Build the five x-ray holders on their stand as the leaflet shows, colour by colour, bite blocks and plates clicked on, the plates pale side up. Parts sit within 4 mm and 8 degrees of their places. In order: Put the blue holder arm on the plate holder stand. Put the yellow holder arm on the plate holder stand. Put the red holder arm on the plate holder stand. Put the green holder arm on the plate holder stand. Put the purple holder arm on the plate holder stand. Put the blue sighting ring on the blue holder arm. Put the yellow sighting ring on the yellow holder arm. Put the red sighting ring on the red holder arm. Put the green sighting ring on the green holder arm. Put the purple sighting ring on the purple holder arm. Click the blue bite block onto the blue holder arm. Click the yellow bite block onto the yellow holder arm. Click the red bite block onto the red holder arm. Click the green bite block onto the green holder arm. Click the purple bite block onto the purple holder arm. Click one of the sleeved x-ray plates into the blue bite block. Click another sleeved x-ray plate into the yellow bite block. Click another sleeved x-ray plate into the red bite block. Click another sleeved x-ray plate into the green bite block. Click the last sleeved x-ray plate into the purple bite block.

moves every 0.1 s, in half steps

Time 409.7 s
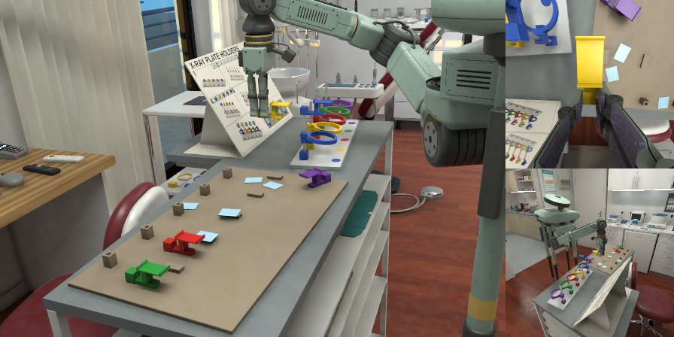C521 R504573540497600501465500406017e586545557

R572464578500496500500e578480496
R572464576502494501500e568496498
R575466575e571488491
R577470575501496498500e572478482
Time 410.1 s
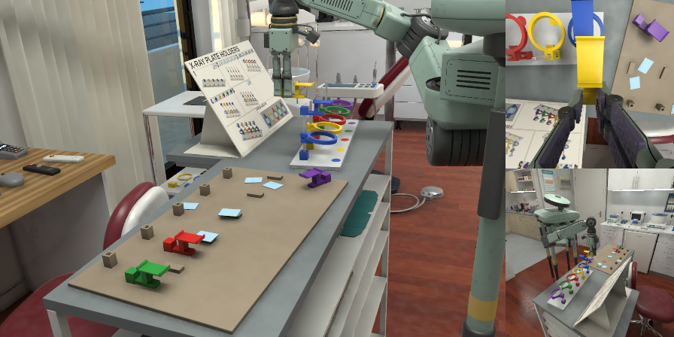C521 R520565556496600502468500405017e602543557

R575476575e565486484
R568494570e555508493
R561510562502498501500e551518497
R541528541e544510494
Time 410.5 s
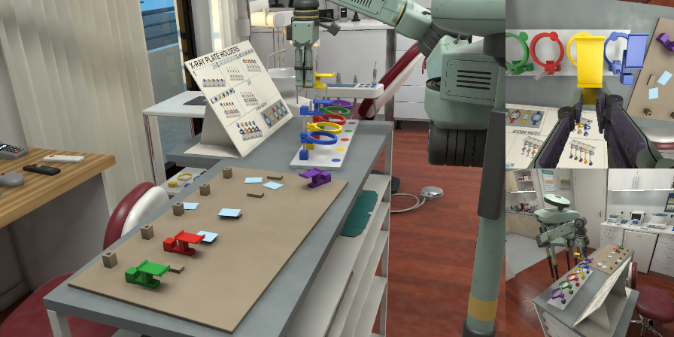C521 R533565570496600502470500405017e615543555

R523538523e534498490
R510528508e518494492
R503512503
hold
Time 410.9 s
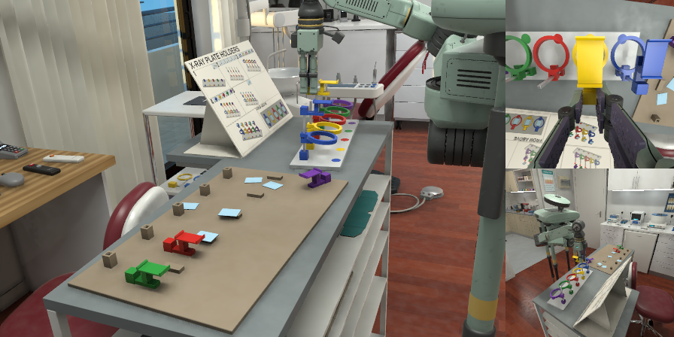C521 R535570572496600502470501405017e620542553

hold
R500514500
R500528500
R500532500
R498524499
